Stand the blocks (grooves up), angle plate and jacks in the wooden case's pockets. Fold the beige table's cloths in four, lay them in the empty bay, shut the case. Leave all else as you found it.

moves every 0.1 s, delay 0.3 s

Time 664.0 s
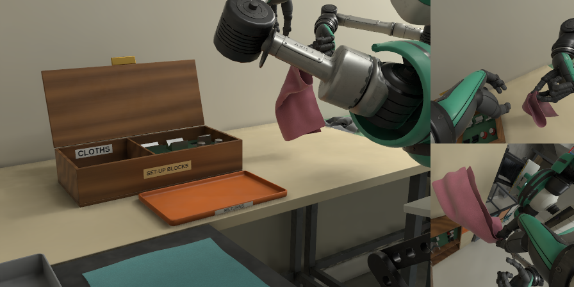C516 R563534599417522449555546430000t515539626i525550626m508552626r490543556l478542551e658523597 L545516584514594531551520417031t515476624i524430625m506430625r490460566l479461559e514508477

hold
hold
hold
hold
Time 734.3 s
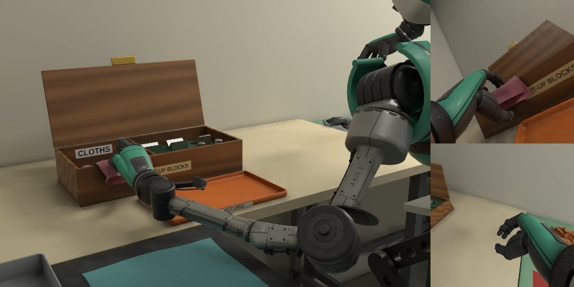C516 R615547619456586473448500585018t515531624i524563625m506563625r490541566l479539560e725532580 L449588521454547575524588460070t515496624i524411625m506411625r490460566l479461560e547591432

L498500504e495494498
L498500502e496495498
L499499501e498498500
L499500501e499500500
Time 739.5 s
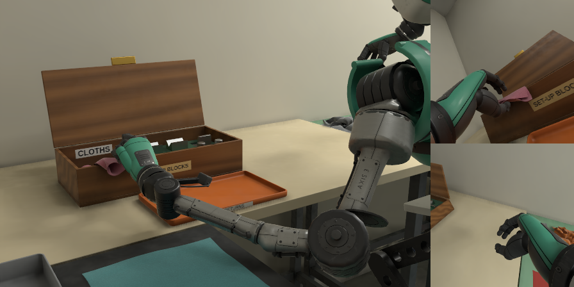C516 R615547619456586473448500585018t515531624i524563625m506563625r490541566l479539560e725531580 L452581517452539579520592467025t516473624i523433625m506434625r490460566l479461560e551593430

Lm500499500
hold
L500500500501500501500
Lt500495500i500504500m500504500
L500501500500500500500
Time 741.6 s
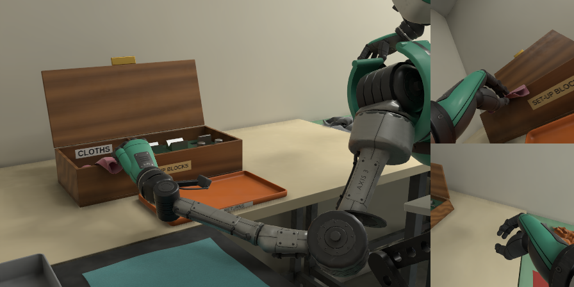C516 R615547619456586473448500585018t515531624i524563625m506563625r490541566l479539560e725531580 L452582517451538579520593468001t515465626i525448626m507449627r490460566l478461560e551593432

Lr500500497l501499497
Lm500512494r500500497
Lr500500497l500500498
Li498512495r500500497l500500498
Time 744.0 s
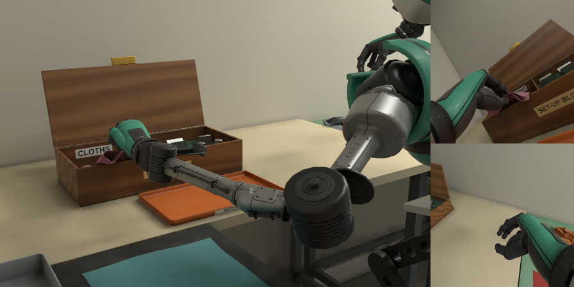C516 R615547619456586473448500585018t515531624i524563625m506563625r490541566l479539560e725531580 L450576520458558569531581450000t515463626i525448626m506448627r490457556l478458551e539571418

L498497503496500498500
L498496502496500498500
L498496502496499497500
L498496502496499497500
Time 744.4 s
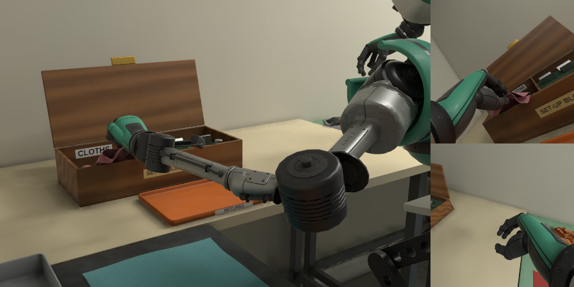C516 R615547619456586473448500585018t515531624i524563625m506563625r490541566l479539560e725531580 L449575521459563566533577446000t515463626i525448626m506449627r490457556l478458551e536564417

L499497503496500498500
L498497503496500498500
L498497503496500498500
L498497503496500498500
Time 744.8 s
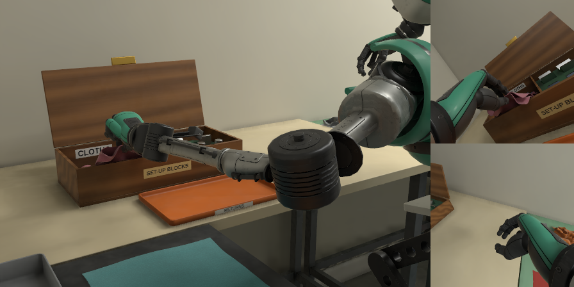C516 R615547619456586473448500585018t515531624i524563625m506563625r490541566l479539560e725531580 L449574521462568562536573442000t515463626i525448626m506449627r490457556l478458551e533555416

L498497503496500498500
L498498503
L499499501499500499500
hold
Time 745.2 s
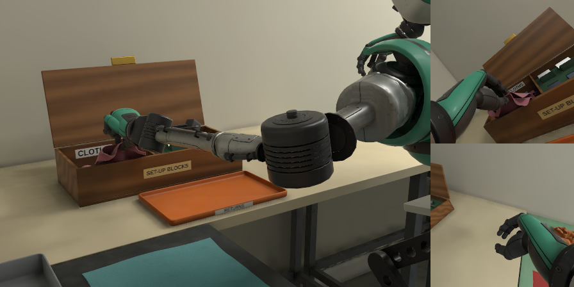C516 R615547619456586473448500585018t515531624i524563625m506563625r490541566l479539560e725531580 L448573523464573558538569438000t515463626i525448626m506449627r490457556l478458551e530548417

L500500499
hold
hold
L499499501499500499500
L498498502497500498500
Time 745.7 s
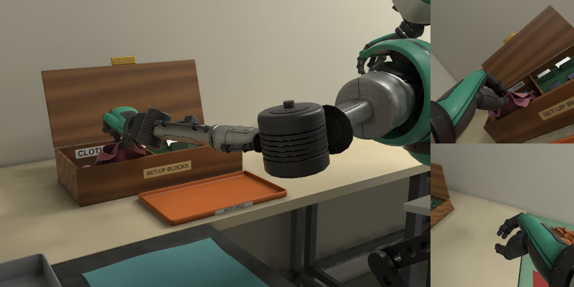C516 R615547619456586473448500585018t515531624i524563625m506563625r490541566l479539560e725531580 L448573523465574557539567437000t515463626i525448626m506449627r490457556l478458551e529544418

L497498504496500498500
L498498505496500498500
L498498504496500498500
L498498504496500497500
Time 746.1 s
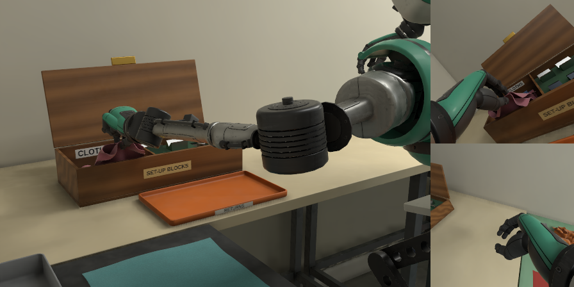C516 R615547619456586473448500585018t515531624i524563625m506563625r490541566l479539560e725531580 L447573523466575556540566436000t515463626i525448626m506449627r490457556l478458551e528542418

L498498504496500497500e495492506
L498498503496500498500e496495505
L497498503496500498500
L497498504496500498500
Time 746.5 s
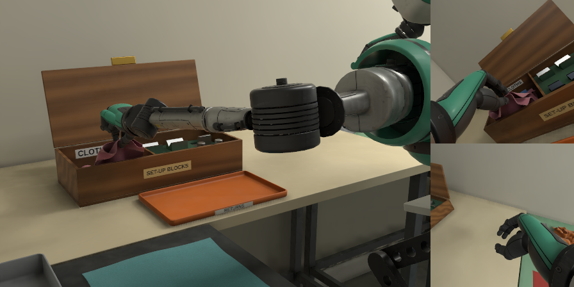C516 R615547619456586473448500585018t515531624i524563625m506563625r490541566l479539560e725531580 L446573525468580551542561432000t515463626i525448626m506449627r490457556l478458551e525536421

L498499504496500498500
L498499503496500498500
L498499504496500497500
L498499504496500497500
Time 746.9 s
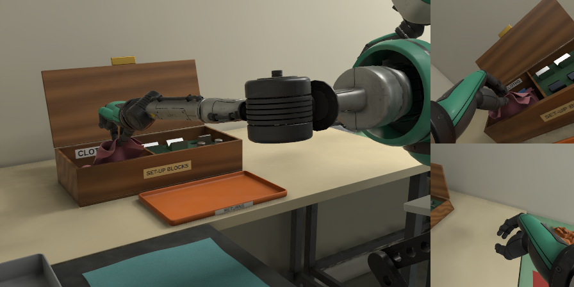C516 R615547619456586474448500585018t515531624i524563625m506563625r490541566l479539560e725532580 L445572526471583547544555429000t515463626i525448626m506449627r490457556l478458551e524534423

L497498504496500498500
L497499504496500498500
L497499504496500498500
L497500503496500497500
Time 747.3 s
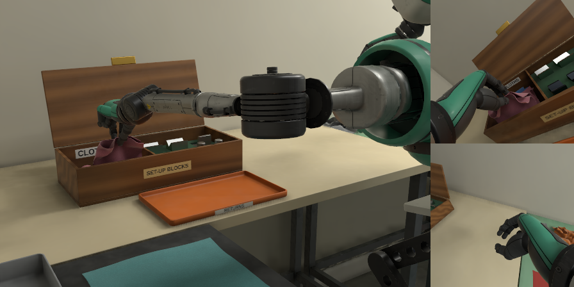C516 R615547619456586473448500585018t515531624i524563625m506563625r490541566l479539560e725532580 L445572527474587542546549426000t515463626i525448626m506449627r490457556l478458551e522534425

L497500504496500497500
L497500505497500498500
L497500505496500498500
L498500505496500498500
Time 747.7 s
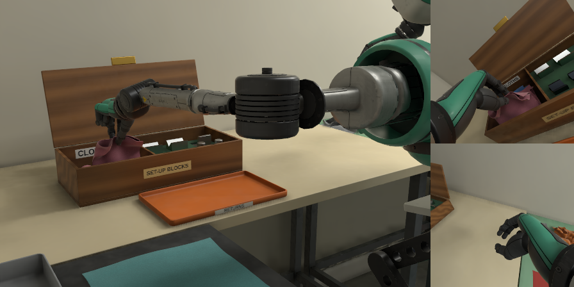C516 R615547619456586473448500585018t515531624i524563625m506563625r490541566l479539560e725532580 L443572529477590537547544423000t515463626i525448626m506449627r490457556l478458551e520534428

L497500505496500498500
L497500505496500498500
L496500505496500497500
L497500505496500497500
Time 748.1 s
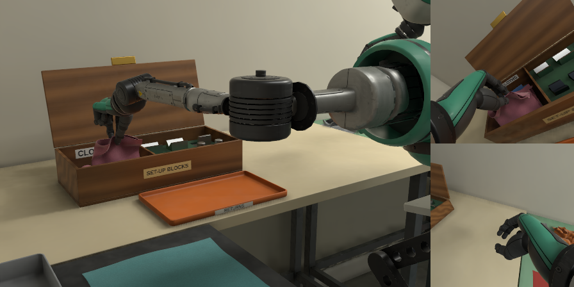C516 R615547619456586473448500585018t515531624i524563625m506563625r490541566l479539560e725532580 L442573530480593532549538421000t515463626i525448626m506449627r490457556l478458551e518536431

L498500504497500498500
L498499503498500499500
L499500502498500499500
hold
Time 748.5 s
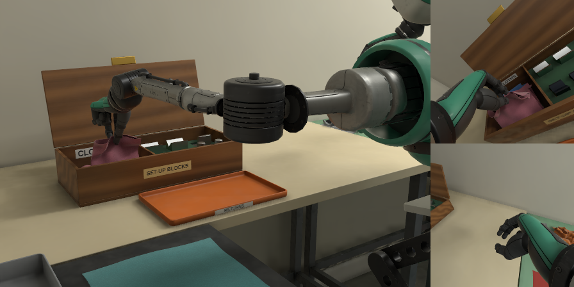C516 R615547619456586473448500585018t515531624i524563625m506563625r490541566l479539560e725532580 L441573532483595527550532419000t515463626i525448626m506449627r490457556l478458551e515537436

hold
hold
hold
hold
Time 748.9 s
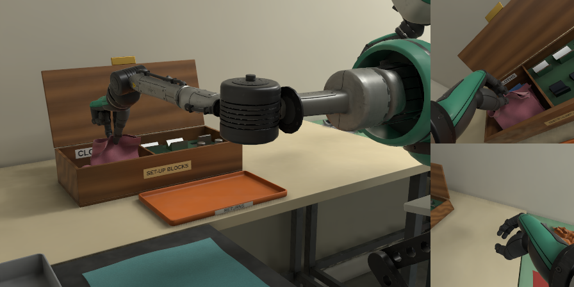C516 R615547619456586473448500585018t515531624i524563625m506563625r490541566l479539560e725532580 L441573533485596525550529418000t515463626i525448626m506449627r490457556l478458551e514538438

hold
L499500501
hold
L499501502499500499500
L498501503
L497502505499500499500
L497502505
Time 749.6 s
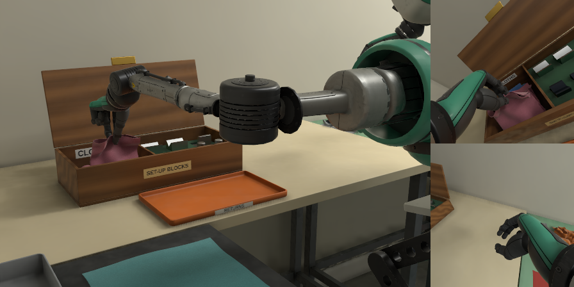C516 R615547619456586473448500585018t515531624i524563625m506563625r490541566l479539560e725532580 L440573533485596524550529418000t515463626i525448626m506449627r490457556l478458551e514538438

L497503505498500499500
L497502505
L497502505498500499500
L497502505
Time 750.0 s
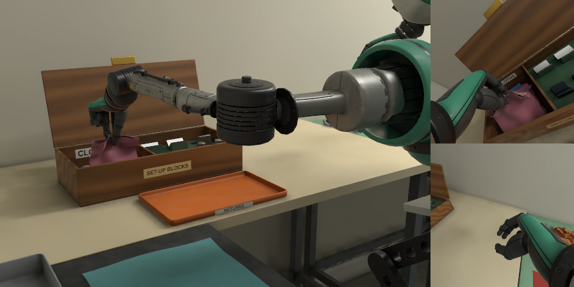C516 R615547619456586473448500585018t515531624i524563625m506563625r490541566l479539560e725532580 L439574535486596523551527418000t515463626i525448626m506449627r490457556l478458551e513539440

L497502505499500500500
L497502504499500500500
L497503504499500499500
L497503505498500499500
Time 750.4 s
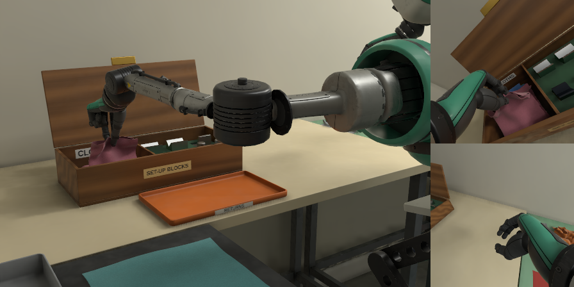C516 R615547619456586473448500585018t515531624i524563625m506563625r490541566l479539560e725532580 L438576537487597521551524417000t515463626i525448626m506449627r490457556l478458551e512540444

L497503505
L497503504499500500500
L498504503499500499500
L498504504
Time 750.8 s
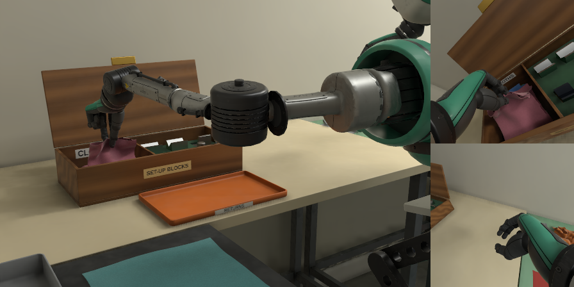C516 R615547619456586473448500585018t515531624i524563625m506563625r490541566l479539560e725532580 L437577539488598519551522417000t515463626i525448626m506449627r490457556l478458551e511541447

L498504505
L497504504499500500500
L497504503
L498504503499500499500
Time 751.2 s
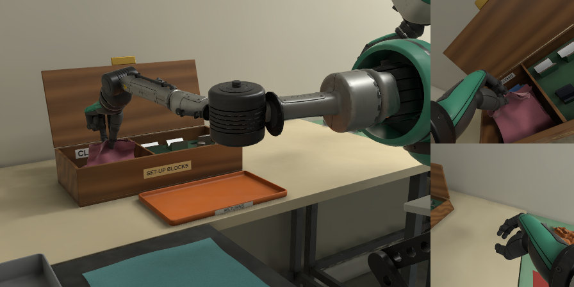C516 R615547619456586473448500585018t515531624i524563625m506563625r490541566l479539560e725532580 L436578541489598518551521417000t515463626i525448626m506449627r490457556l478458551e510542450

L498504503
L498504504499500500500
L498504504
L498504503499500500500
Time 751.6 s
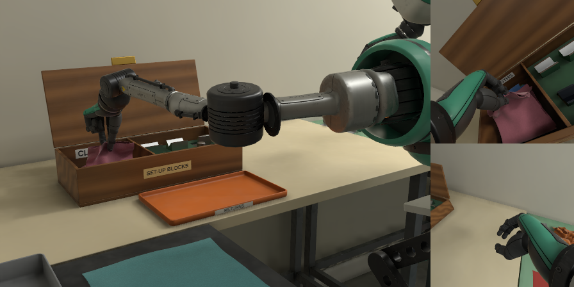C516 R615547619456586473448500585018t515531624i524563625m506563625r490541566l479539560e725532580 L435580542490598516551519416000t515463626i525448626m506449627r490457556l478458551e509542453

L497504502
L498504503
L498505503
L498505503
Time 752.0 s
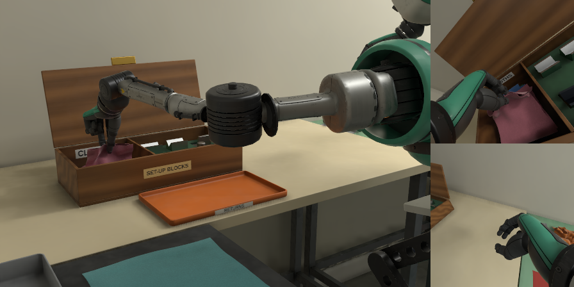C516 R615547619456586473448500585018t515531624i524563625m506563625r490541566l479539560e725532580 L434582543490598515551518416000t515463626i525448626m506449627r490457556l478458551e509543455

L498505502499500499500
L498505502
L498505503
L498505502
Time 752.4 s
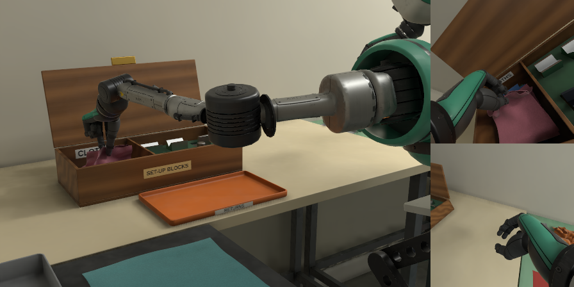C516 R615547619456586473448500585018t515531624i524563625m506563625r490541566l479539560e725532580 L433584544490598515551518416000t515463626i525448626m506449627r490457556l478458551e509544457

L499505502
L499505502
L499505502
L499505501
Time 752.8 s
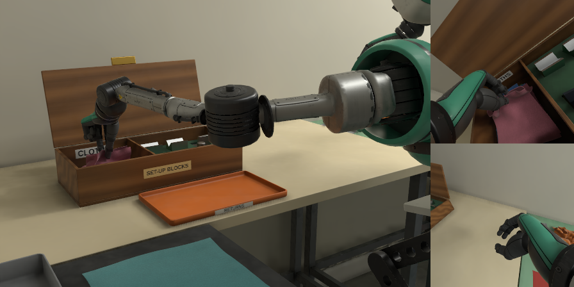C516 R615547619456586473448500585018t515531624i524563625m506563625r490541566l479539560e725532580 L432586545491599514551517416000t515463626i525448626m506449627r490457556l478458551e508545459

L499505501
L499506501
L500506502
L500505501
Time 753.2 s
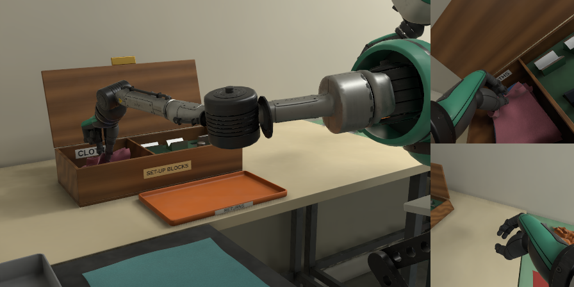C516 R615547619456586473448500585018t515531624i524563625m506563625r490541566l479539560e725532580 L432588546491599515551517416000t515463626i525448626m506449627r490457556l478458551e508546460

L499503501
L499502500
hold
hold
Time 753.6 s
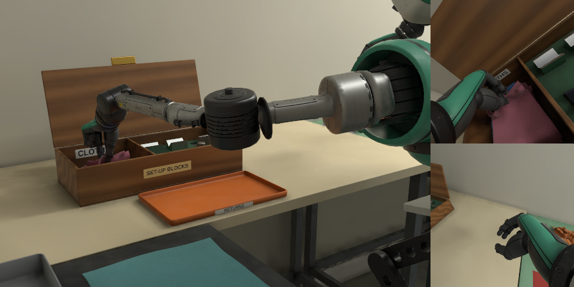C516 R615547619456586473448500585018t515531624i524563625m506563625r490541566l479539560e725532580 L431591547491599515551517416000t515463626i525448626m506449627r490457556l478458551e508546461

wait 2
L500500500t502476491i496510496
L500501501501500501500t502484494i498505498m500505496r500501502l500501501
L500502501t501499497i499493499m501493498r500501503l501501503
L500502500t500510499i500486499m500484499r500502508l501503506
L500501500t500512499i500485499m500484499r500501505l501502507
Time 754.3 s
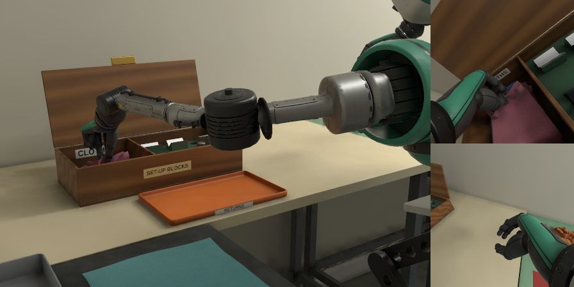C516 R615547619456586473448500585018t515531624i524563625m506563625r490541566l479539560e725532580 L431591547491599515551517416000t515463626i524448626m506449627r490457556l478458551e508547462

Lt500512500m500489500
Lt500505500i500496500m500496500r500500502
L500500500r500500502l500500501
Li500501500r500500502l500500501
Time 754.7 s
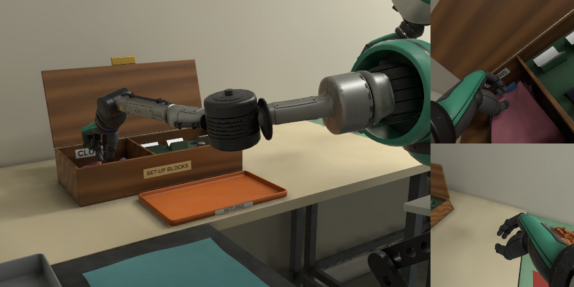C516 R615547619456586473448500585018t515531624i524563625m506563625r490541566l479539560e725532580 L431592547490598516551518416022t515471624i524434625m506434625r490459563l479461558e508547461

Lm500501500r500500502
hold
Lr500501501
hold
L500499500501500500500
L499499501501500501500
L499500501501500501500
L499500502502500501500
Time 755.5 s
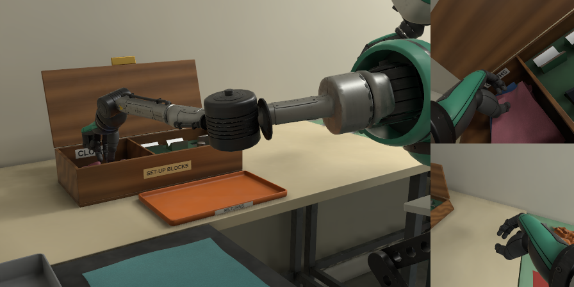C516 R615547619456586473448500585018t515531624i524563625m506563625r490541566l479539560e725532580 L431592547490598515551518416027t515474624i524433625m506433625r490460566l478461560e508547462

L498500502503500501500
L497499503503500502500
L497499503503500502500
L498499503503500502500
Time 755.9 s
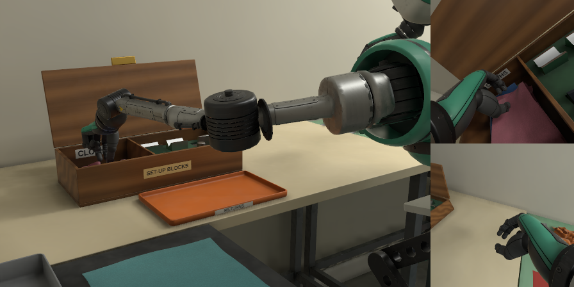C516 R615547619456586473448500585018t515531624i524563625m506563625r490541566l479539560e725532580 L431592548489598517551520416027t515474624i524433625m506433625r490460566l478461560e508547461

L498499503503499502500
L498499503503500502500
L498499503503500502500
L498499502
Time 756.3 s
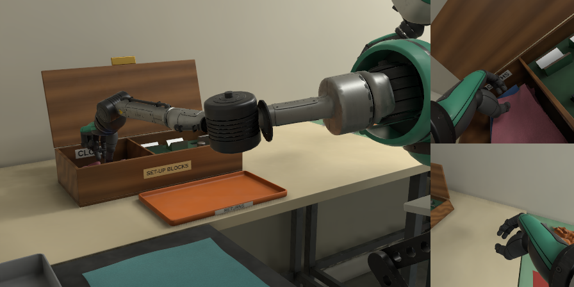C516 R615547619456586473448500585018t515531624i524563625m506563625r490541566l479539560e725532580 L429592549487597521550525417027t515474624i524433625m506433625r490460566l478461560e508548461

L498499502502500502500
L498499502503500502500
L498499503503500502500
L498499502503500501500
